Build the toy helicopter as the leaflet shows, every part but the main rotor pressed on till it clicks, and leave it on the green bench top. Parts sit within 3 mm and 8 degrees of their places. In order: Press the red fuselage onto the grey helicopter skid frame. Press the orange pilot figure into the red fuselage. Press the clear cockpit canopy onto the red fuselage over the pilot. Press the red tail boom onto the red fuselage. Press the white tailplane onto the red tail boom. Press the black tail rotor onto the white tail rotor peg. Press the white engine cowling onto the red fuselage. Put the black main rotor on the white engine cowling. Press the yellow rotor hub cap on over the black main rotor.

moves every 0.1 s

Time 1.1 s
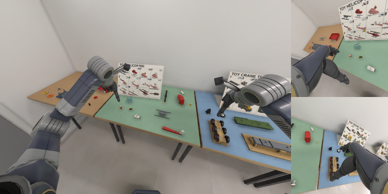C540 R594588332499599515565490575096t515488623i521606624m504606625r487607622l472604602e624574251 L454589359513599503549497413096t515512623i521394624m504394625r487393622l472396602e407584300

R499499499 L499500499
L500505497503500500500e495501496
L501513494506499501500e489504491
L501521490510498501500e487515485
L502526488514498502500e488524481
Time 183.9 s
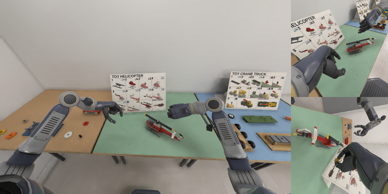C540 R536617345478574563406501466002t515535624i516560625m507544570r490541562l479539556e592619265 L460609331544586474444503417023t516480624i515426625m507457574r490460566l479461559e387602264

R459488481500488501500e497494514
R462496483500487501500
R468504485500488501500
R482511491500493501500
R495513497
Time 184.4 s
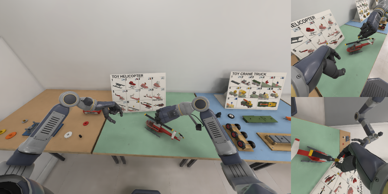C540 R518616336465574557415500448002t515535624i516560625m507544570r490541562l479539556e589619270 L460609331544586474444503417023t516480624i515426625m507457574r490460566l479461559e387602264

R501509499
R501502499
hold
hold
R501501500
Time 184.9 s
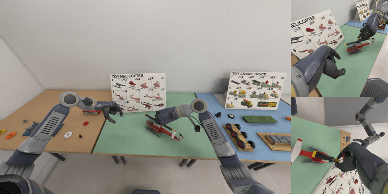C540 R518618337465574557415500447002t515535624i516560625m507544570r490541562l479539556e588620269 L460609331544586474444503417023t516480624i515426625m507457574r490460566l479461559e387602264

R501503500501500501500
R501503499
R500502499
R500502499
R501502499
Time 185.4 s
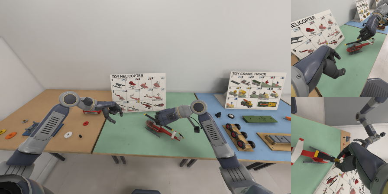C540 R518620337464573558415500447002t515535624i516560625m507544570r490541562l479539556e587621268 L460609331544586474444503417023t516480624i515426625m507457574r490460566l479461559e387602264

R501502499
R501502499
hold
R500500499
R500500499
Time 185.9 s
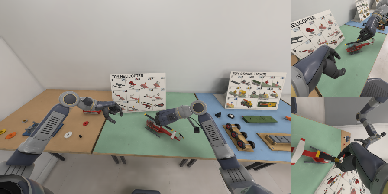C540 R518621337464573558415500447002t515535624i516560625m507544570r490541562l479539556e587621267 L460609331544586474444503417023t516480624i515426625m507457574r490460566l479461559e387602264

hold
hold
R500500499
R500501499
hold
R501500499
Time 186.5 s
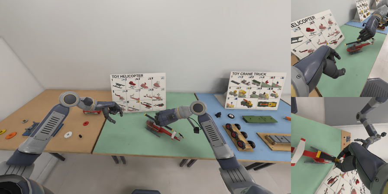C540 R518621337464573558415500447002t515535624i516560625m507544570r490541562l479539556e587622267 L460609331544586474444503417023t516480624i515426625m507457574r490460566l479461559e387602264

hold
hold
Rt500502500
Rt500501500i500499500
Rt500499500i500501500
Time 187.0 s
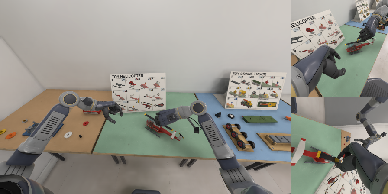C540 R518621337464573558415500447002t515534624i516560625m507544570r490541562l479539556e587622267 L460609331544586474444503417023t516480624i515426625m507457574r490460566l479461559e387602264

Rt500498500i500502500
Rt500496500i500504500
Rt500495500i500505500
Rt500495500m500500501r500500501l500500501
Ri499502500m500500502r500500502l500500502
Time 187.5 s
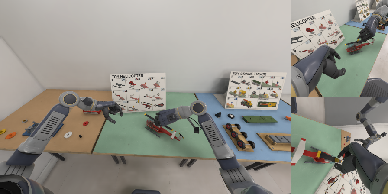C540 R518621337464573558415500447011t515529624i516566625m507544571r490541563l479539557e587622267 L460609331544586474444503417023t516480624i515426625m507457574r490460566l479461559e387602264

Rt500498500i499501500
Ri499501500m500500502r500500502l500500502
R500498499
R500495499m500500502r500500502
R500492499
R501488499
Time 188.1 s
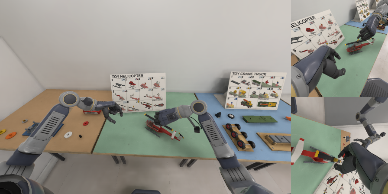C540 R518620337464573558415500447013t515527624i515567625m507544574r490541566l478539559e587621268 L460609331544586474444503417023t516480624i515426625m507457574r490460566l479461559e387602264

R501484499
R500482499
R500482499
R500488498
hold
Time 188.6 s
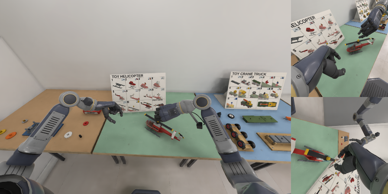C540 R518612337464573558415500447013t515527624i515567625m507544574r490541566l478539559e589617272 L460609331544586474444503417023t516480624i515426625m507457574r490460566l479461559e387602264

hold
hold
Rt504501500i500504501m499500501
Rt527513498i499522500m499502517r500498505l500500501
Rt546532485i503547492m497527545r498509534l499500516
Rt546550469i507563478m496578544r493551553l493522540
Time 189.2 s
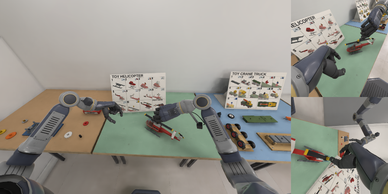C540 R518612337464573558415500447016t553547618i516602623m504556609r490542589l478538570e589617272 L460609331544586474444503417023t516480624i515426625m507457574r490460566l479461559e387602264

Rt521557457i510549476m499605508r493596530l482565536
Rt497547462i509529479r495588500l482580509
Rt486528478l485558486
Rt494509492i501501499m501506494
Rt497495504i494478519m500480513r500494504l498503497
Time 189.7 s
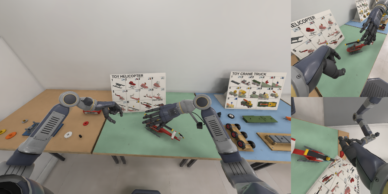C540 R518612337464573558415500447028t559602575i526640600m504650605r483638604l458620588e589617272 L460609331544586474444503417023t516480624i515426625m507457574r490460566l479461559e387602264

Rt495479512i491445530m499432519r502455517l502481512
Rt484465513i492420522m501402488r505414496l512438511
Rt472457503i497430507m502422458r507416459l519423480
Rt472463494m503462453r505451451l515444459
Rt480478495i501484496l510481466
